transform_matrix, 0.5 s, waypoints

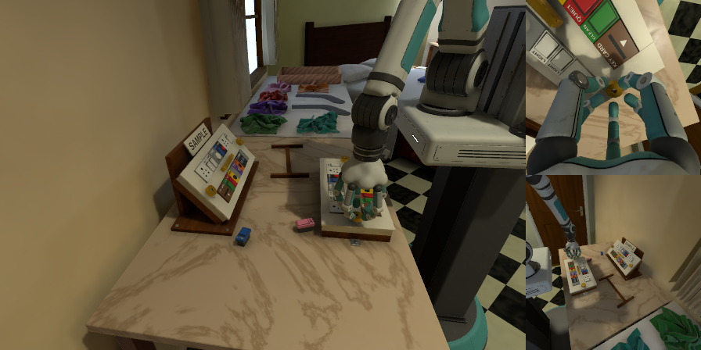R 318 292 863, 0 0 -100, 2 100 0, 35, tips 0 -25 146, 24 -8 147, 15 21 146, -15 21 146, -24 -7 146. Base. Camera 443 863 1294, 16 -85 -51, -99 -16 -5
matrix: -1.000 0.022 -0.002 0.318 0.022 1.000 -0.001 0.292 0.002 -0.001 -1.000 0.863; gripper: 0.035; thumb: 0.000 -0.025 0.146; index: 0.024 -0.008 0.147; middle: 0.015 0.021 0.146; ring: -0.015 0.021 0.146; little: -0.024 -0.007 0.146
base: 0.000 0.000 0.000

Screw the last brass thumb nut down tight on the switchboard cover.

matrix: -1.000 0.021 -0.002 0.303 0.021 1.000 -0.001 0.313 0.002 -0.001 -1.000 0.862; gripper: 0.020; thumb: 0.000 -0.016 0.147; index: 0.014 -0.004 0.147; middle: 0.010 0.014 0.147; ring: -0.010 0.014 0.147; little: -0.015 -0.005 0.147
